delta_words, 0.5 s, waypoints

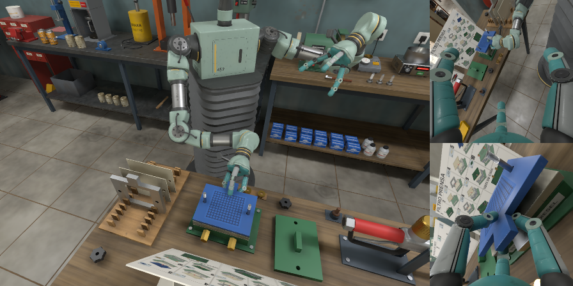R 58 655 475, -32 30 -90, 14 95 27, 6, tips 0 -14 145, 6 8 145, -5 9 145. L 380 344 762, -70 61 -38, -48 0 88, 142, tips 0 82 147, 71 -41 147, -71 -41 147. Base. Camera 747, 0 66 75, 100 0 0

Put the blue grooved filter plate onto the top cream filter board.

R right 2 down 2 away 4 tipaway 1 tipright 1 open 5t500497500i503502500m497502500 L right 0 B500500500
